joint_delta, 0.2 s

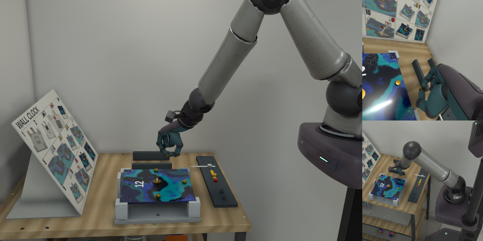R joints -9 48 -35 112 -25 -5 66, 511 -207 933, 0 0 -100, 65 -76 0, 3, tips 18 34 106, 18 58 108, 6 45 63, -10 42 56, -22 42 51. Torso joints 775. Base. Camera 599 790 1352, -12 -95 -28, -99 11 4

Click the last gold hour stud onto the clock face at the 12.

R384557475388612686598497t500505498i501493496m500500500r500500500l500500500 B500500500
